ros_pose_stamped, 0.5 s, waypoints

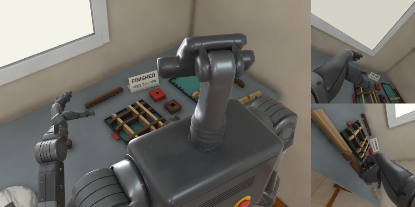R 330 -179 94, 8 -47 -88, 99 16 0, 7, tips 15 38 125, 22 61 125, 3 60 125, -10 40 66, -21 39 60. L 490 122 278, 35 -91 -22, -93 -33 -13, 96, tips 15 12 123, 21 -106 124, 4 -106 125, -13 -107 122, -28 -104 102. Base. Camera -329 310 1057, 62 -37 -69, -49 -87 2
right_pose: {position: {x: 0.3300, y: -0.1792, z: 0.0939}, orientation: {x: 0.630, y: 0.737, z: -0.158, w: 0.187}}
right_gripper: {position: 0.0072}
right_thumb: {thumb_x: 0.0149, thumb_y: 0.0384, thumb_z: 0.1250}
right_index: {index_x: 0.0219, index_y: 0.0610, index_z: 0.1247}
right_middle: {middle_x: 0.0032, middle_y: 0.0602, middle_z: 0.1246}
right_ring: {ring_x: -0.0100, ring_y: 0.0399, ring_z: 0.0663}
right_little: {little_x: -0.0214, little_y: 0.0393, little_z: 0.0598}
left_pose: {position: {x: 0.4904, y: 0.1216, z: 0.2782}, orientation: {x: 0.614, y: -0.483, z: 0.538, w: 0.318}}
left_gripper: {position: 0.0960}
left_thumb: {thumb_x: 0.0150, thumb_y: 0.0120, thumb_z: 0.1231}
left_index: {index_x: 0.0211, index_y: -0.1056, index_z: 0.1242}
left_middle: {middle_x: 0.0040, middle_y: -0.1062, middle_z: 0.1253}
left_ring: {ring_x: -0.0126, ring_y: -0.1069, ring_z: 0.1215}
left_little: {little_x: -0.0282, little_y: -0.1044, little_z: 0.1022}
base: {forward: 0.0000, left: 0.0000, turn_left: 0.000}

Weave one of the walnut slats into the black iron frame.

right_pose: {position: {x: 0.3305, y: -0.1796, z: 0.1098}, orientation: {x: 0.630, y: 0.736, z: -0.160, w: 0.186}}
right_gripper: {position: 0.0000}
right_thumb: {thumb_x: 0.0151, thumb_y: 0.0523, thumb_z: 0.1204}
right_index: {index_x: 0.0215, index_y: 0.0559, index_z: 0.1231}
right_middle: {middle_x: 0.0037, middle_y: 0.0540, middle_z: 0.1221}
right_ring: {ring_x: -0.0101, ring_y: 0.0404, ring_z: 0.0661}
right_little: {little_x: -0.0211, little_y: 0.0389, little_z: 0.0596}
left_pose: {position: {x: 0.4908, y: 0.1213, z: 0.2780}, orientation: {x: 0.614, y: -0.483, z: 0.537, w: 0.318}}
base: {forward: 0.0000, left: -0.0002, turn_left: 0.000}
